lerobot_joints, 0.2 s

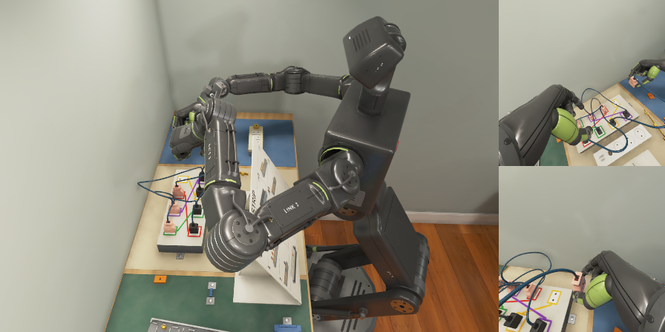R joints 71 22 -71 70 86 -42 34, 614 38 962, -17 64 -75, 95 30 4, 17, tips 13 24 124, 15 67 125, 7 45 63, -10 43 55, -22 42 50. L joints 128 69 -102 127 84 -78 83, 428 235 1126, 6 -30 -95, -95 -31 3, 24, tips 15 -19 124, 15 -74 126, 6 -43 74, -10 -40 66, -21 -39 60. Torso joints 411. Base. Camera -23 814 1768, 31 -65 -70, -90 -44 1
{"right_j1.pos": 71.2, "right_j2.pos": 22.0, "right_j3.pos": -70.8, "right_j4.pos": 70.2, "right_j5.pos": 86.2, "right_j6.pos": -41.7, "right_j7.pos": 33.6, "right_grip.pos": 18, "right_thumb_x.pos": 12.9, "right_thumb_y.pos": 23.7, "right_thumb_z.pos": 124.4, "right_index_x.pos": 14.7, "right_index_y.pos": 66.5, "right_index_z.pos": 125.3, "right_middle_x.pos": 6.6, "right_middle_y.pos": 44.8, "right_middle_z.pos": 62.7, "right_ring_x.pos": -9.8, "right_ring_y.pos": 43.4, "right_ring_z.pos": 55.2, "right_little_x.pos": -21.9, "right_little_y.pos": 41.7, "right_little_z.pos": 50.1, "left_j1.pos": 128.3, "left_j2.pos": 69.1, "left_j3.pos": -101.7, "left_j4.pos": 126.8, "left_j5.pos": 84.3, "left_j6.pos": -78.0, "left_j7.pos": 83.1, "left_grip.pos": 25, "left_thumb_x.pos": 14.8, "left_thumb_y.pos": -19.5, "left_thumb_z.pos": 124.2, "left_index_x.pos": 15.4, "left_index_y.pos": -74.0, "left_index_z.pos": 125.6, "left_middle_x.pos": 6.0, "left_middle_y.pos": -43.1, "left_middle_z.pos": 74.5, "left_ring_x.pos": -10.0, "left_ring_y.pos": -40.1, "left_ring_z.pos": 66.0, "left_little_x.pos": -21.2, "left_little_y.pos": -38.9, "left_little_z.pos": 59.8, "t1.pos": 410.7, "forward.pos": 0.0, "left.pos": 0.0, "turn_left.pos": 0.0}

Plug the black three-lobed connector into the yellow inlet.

{"right_j1.pos": 71.1, "right_j2.pos": 20.1, "right_j3.pos": -70.7, "right_j4.pos": 70.3, "right_j5.pos": 86.0, "right_j6.pos": -41.5, "right_j7.pos": 33.7, "right_grip.pos": 2, "right_thumb_x.pos": 15.1, "right_thumb_y.pos": 44.5, "right_thumb_z.pos": 118.7, "right_index_x.pos": 18.5, "right_index_y.pos": 46.8, "right_index_z.pos": 118.9, "right_middle_x.pos": 6.6, "right_middle_y.pos": 44.8, "right_middle_z.pos": 62.8, "right_ring_x.pos": -9.9, "right_ring_y.pos": 43.5, "right_ring_z.pos": 54.8, "right_little_x.pos": -22.2, "right_little_y.pos": 41.7, "right_little_z.pos": 50.2, "left_j1.pos": 132.6, "left_j2.pos": 74.6, "left_j3.pos": -97.6, "left_j4.pos": 126.7, "left_j5.pos": 90.8, "left_j6.pos": -82.5, "left_j7.pos": 74.7, "left_grip.pos": 25, "left_thumb_x.pos": 14.6, "left_thumb_y.pos": -19.3, "left_thumb_z.pos": 124.2, "left_index_x.pos": 15.3, "left_index_y.pos": -74.2, "left_index_z.pos": 125.6, "left_middle_x.pos": 6.0, "left_middle_y.pos": -43.2, "left_middle_z.pos": 74.7, "left_ring_x.pos": -10.0, "left_ring_y.pos": -40.0, "left_ring_z.pos": 65.8, "left_little_x.pos": -20.9, "left_little_y.pos": -38.9, "left_little_z.pos": 60.2, "t1.pos": 410.6, "forward.pos": 0.1, "left.pos": 0.0, "turn_left.pos": 0.0}
